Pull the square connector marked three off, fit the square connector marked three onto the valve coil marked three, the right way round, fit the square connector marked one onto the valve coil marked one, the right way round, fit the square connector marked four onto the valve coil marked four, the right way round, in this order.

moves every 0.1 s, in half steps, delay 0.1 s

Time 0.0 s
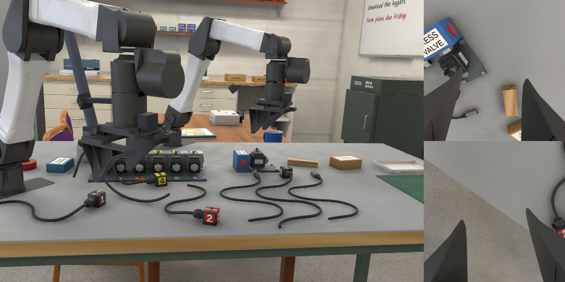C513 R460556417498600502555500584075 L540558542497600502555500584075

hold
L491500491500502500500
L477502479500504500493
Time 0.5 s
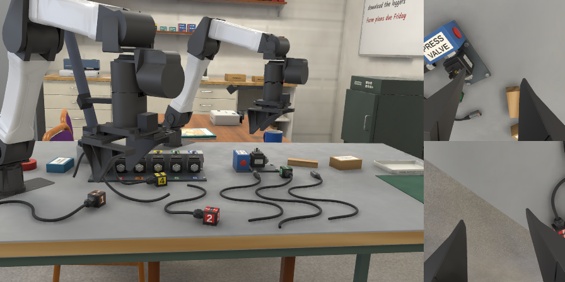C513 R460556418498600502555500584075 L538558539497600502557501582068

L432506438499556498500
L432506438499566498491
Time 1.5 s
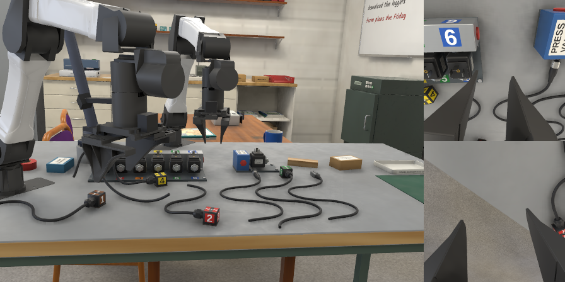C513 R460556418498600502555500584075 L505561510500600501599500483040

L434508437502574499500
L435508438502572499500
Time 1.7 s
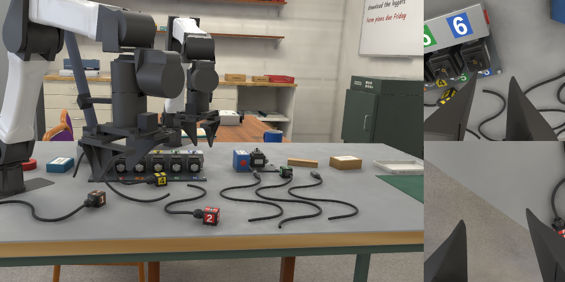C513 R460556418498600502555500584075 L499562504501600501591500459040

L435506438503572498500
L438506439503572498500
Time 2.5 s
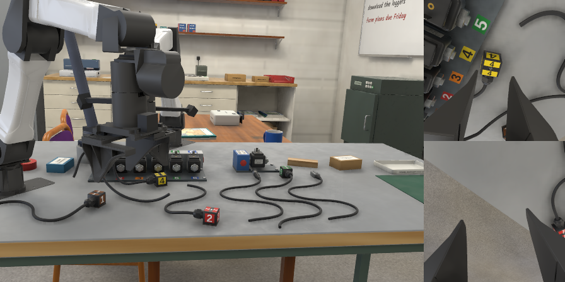C513 R460556417498600502555500584075 L476569483503600502540500409040

hold
L500502497
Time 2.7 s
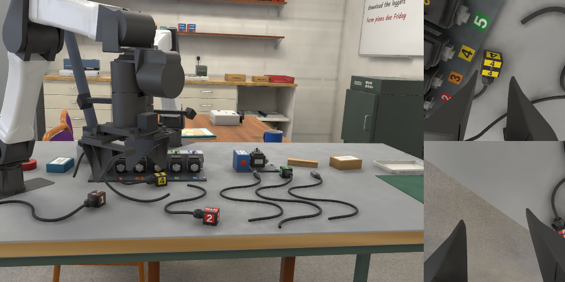C513 R460556418498600502555500584075 L475570482503600502540500408040

hold
L506512501503500500500
L508526504508502501500
L505538506508504501500
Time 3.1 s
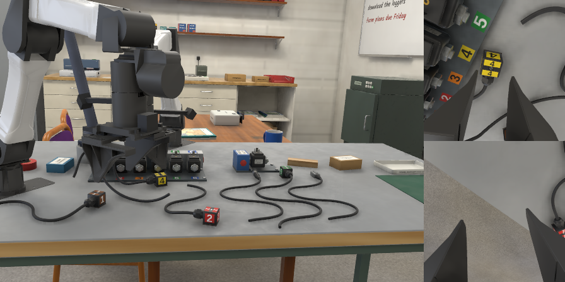C513 R460556418498600502555500584075 L476570483503600502540501408040

L505546506508502501500
L504544505
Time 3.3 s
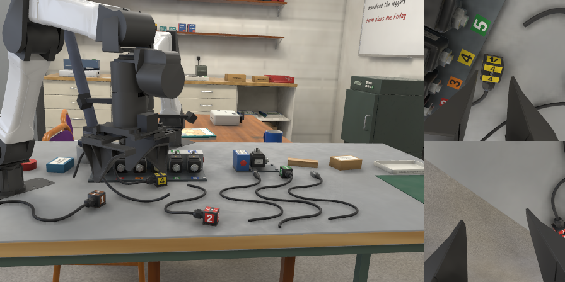C513 R460556417498600502555500584075 L476574483502600505539504408040

L501538502
L501526502
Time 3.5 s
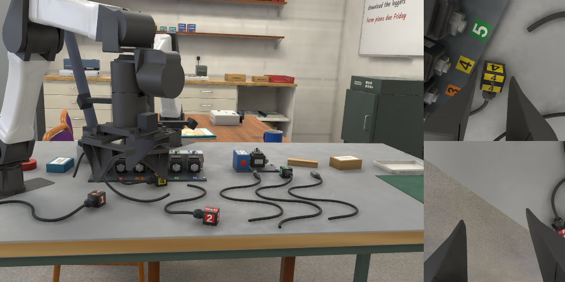C513 R460556417498600502555500584075 L477578483502600507539505408040

hold
L501508502
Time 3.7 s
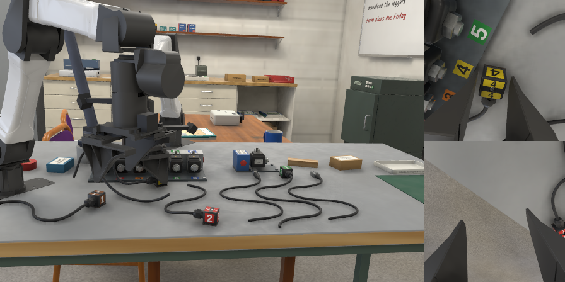C513 R460556417498600502555500584075 L477580483502600507539505408040

L501506502501502502460
hold
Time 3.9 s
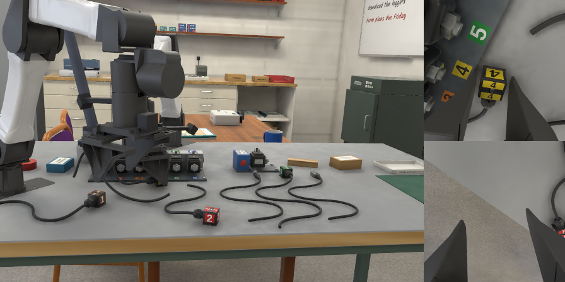C513 R460556417498600502555500584075 L477580483502600507539505408040

L501506502
hold
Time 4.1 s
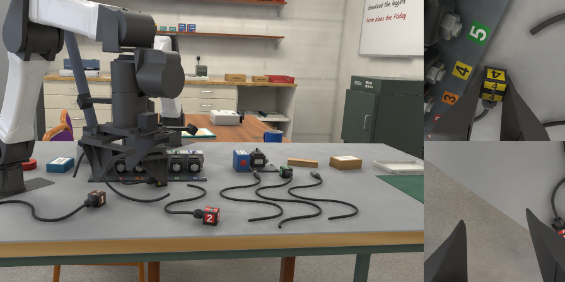C513 R460556417498600502555500584075 L477580483502600507538505408027

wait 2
L503486500
L504462499
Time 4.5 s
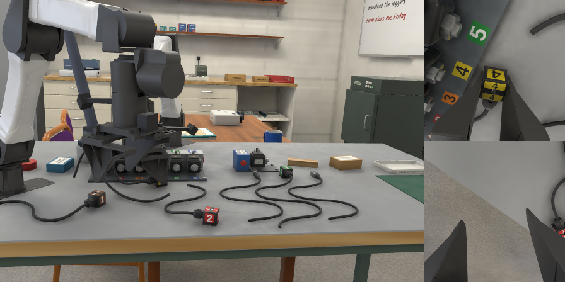C513 R460556417498600502555500584075 L477580483502600507538506408027

L502430496497500500500
L500408497492498499500
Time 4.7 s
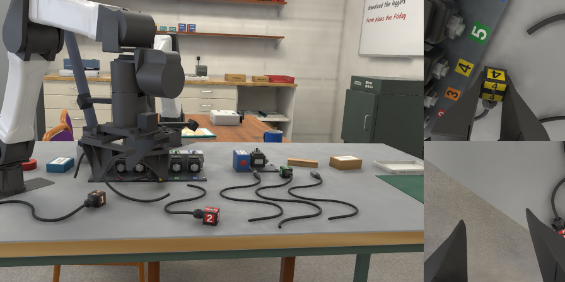C513 R460556417498600502555500584075 L477576483502600508538506408027

L510406503486482501500
L520416507483464500500
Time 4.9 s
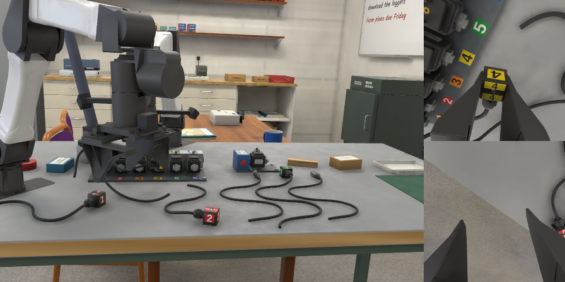C513 R460556418498600502555500584075 L477567483502600505540503408027

L531438512486450501500
L543460515488444501500
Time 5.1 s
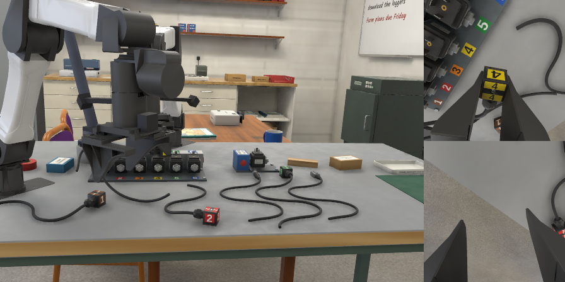C513 R460556417498600502555500584075 L480560484502600500552499415027

L551478520493442500500
L554486520494440502500
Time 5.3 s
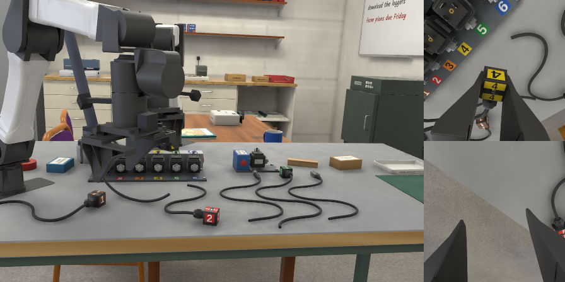C513 R460556418498600502555500584075 L484558486502600497568497427027

L552494521495440504500
L554498523498442504500
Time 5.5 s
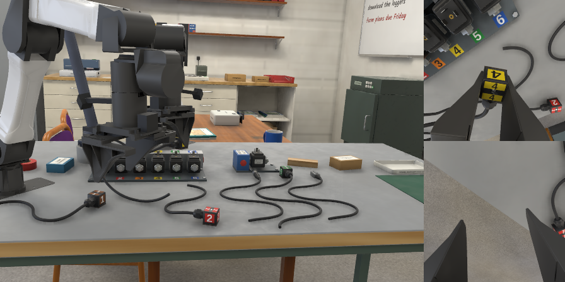C513 R460556418498600502555500584075 L489557487502600496582496442027

L554498523500442503500
L554498523500440503500
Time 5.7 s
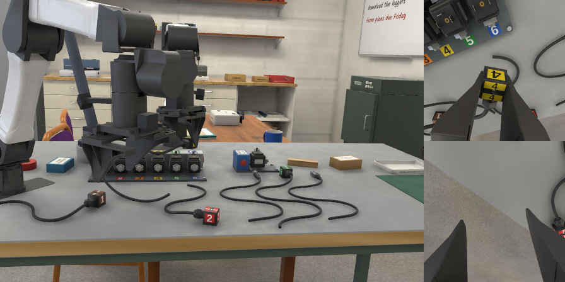C513 R460556417498600502555500584075 L495558490501600497591497459027

L555500522498440504500
L557502520498444504500
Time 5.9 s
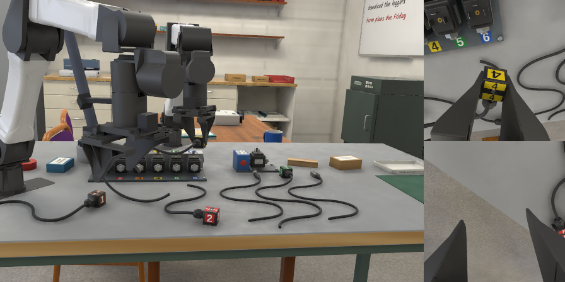C513 R460556418498600502555500584075 L500558492501600497598498479027

L565506525498452504500
L569508527498464501500
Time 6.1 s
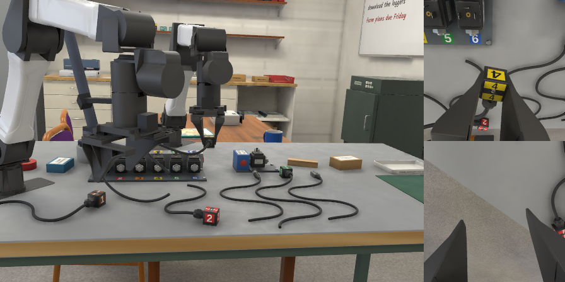C513 R460556417498600502555500584075 L506558494501600497600499498027

L560508525501478502500
L546504519
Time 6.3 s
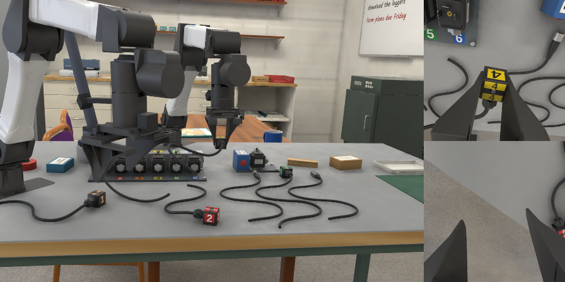C513 R460556417498600502555500584075 L513559497501600497600499509027

L528500512
hold
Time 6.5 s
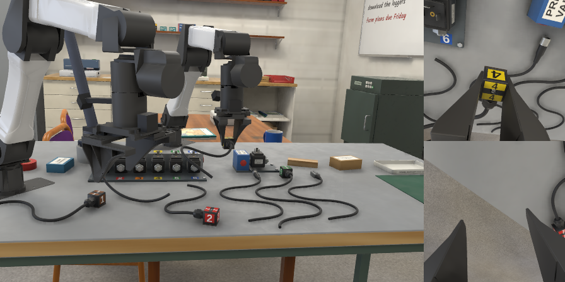C513 R460556418498600502555500584075 L517559499500600497599500511027

hold
hold
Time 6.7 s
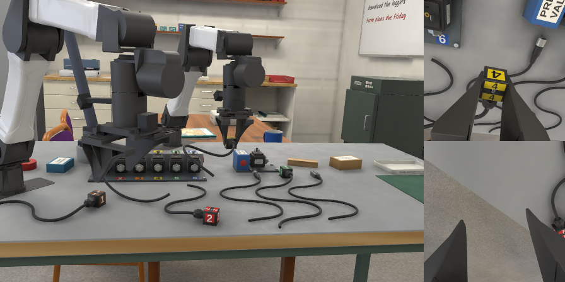C513 R460556418498600502555500584075 L518559499501600498599500512027

R495500514
R489498533500504500494
R479494560500512500500
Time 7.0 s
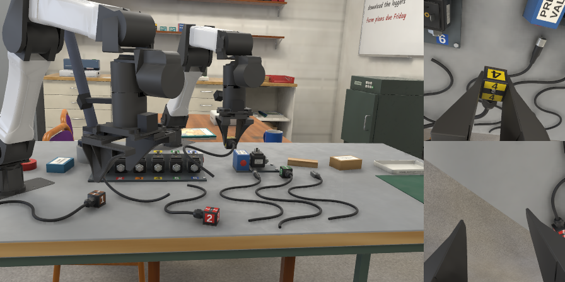C513 R460556418498600502555500584075 L518559499501600498599500512027

R474492580497520500485
R469492600497528500500
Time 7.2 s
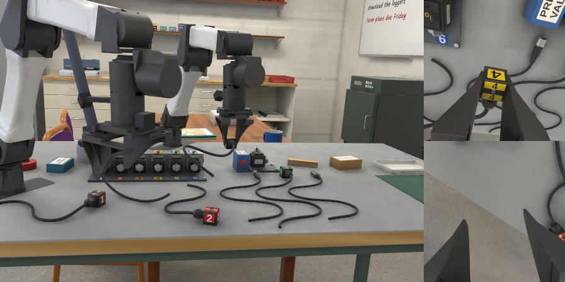C513 R458556423497600502558500582069 L518559499501600498599500512027

R464494610497536500489
R462494614498542501500
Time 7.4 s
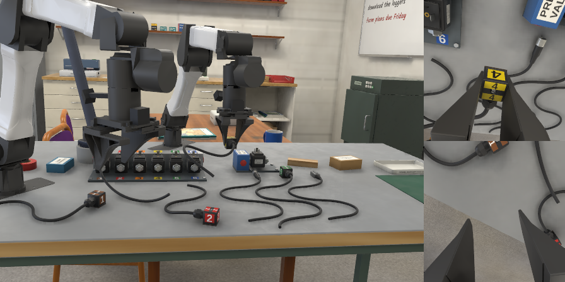C513 R455555433498600501565500576058 L518559499501600498599500512027

R462494617498544501494
R460492615498544501500
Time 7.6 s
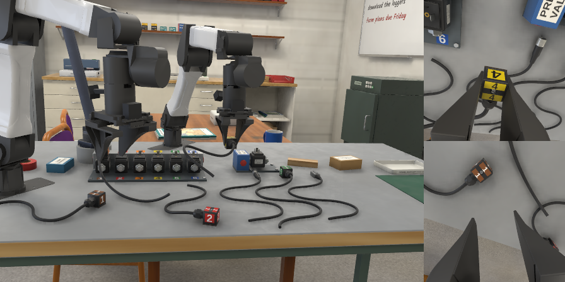C513 R451555445498600501575501566047 L518559499501600498599500512027

R458492612497542500500
R458494612497542500500
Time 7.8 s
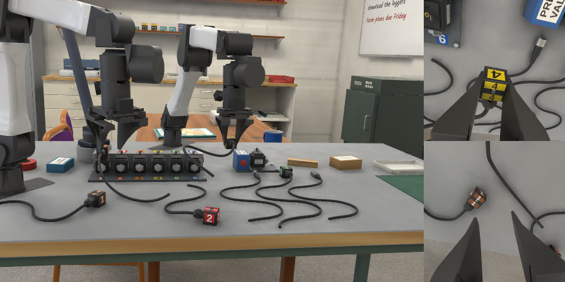C513 R448554456498600501584501555041 L518559499501600498599500512027

R460496611497542502500
R458498609497544502500
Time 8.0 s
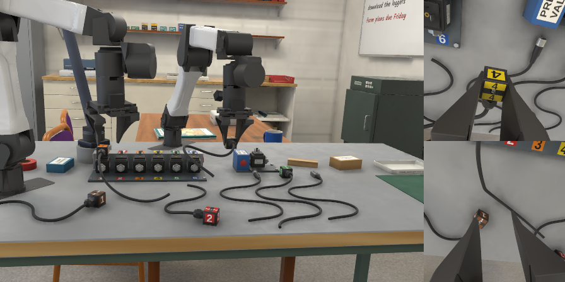C513 R444553468499600501591500542041 L518559499501600498599500512027

R459500607496542501500
R461506600497534500500
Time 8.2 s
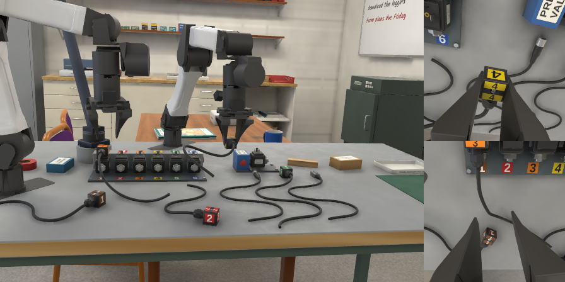C513 R441553479499600500596501528041 L518559499501600498599500512027

R468516588498524501500
R476526562
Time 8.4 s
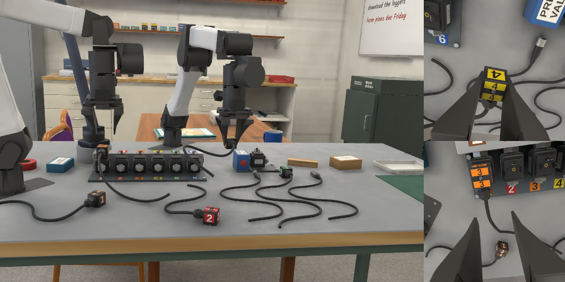C513 R438553489499600500599501517041 L518559499501600498599500512027

R485528533
R492522513497502500500
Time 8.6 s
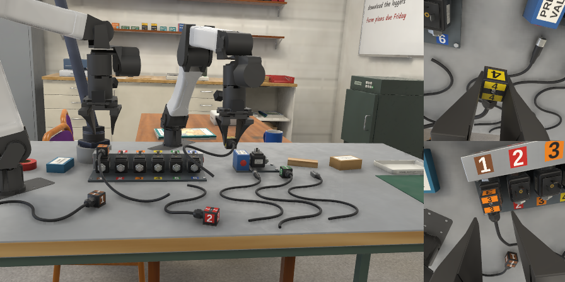C513 R435555496499600500599501512041 L518559499501600498599500512027

R498510504
hold
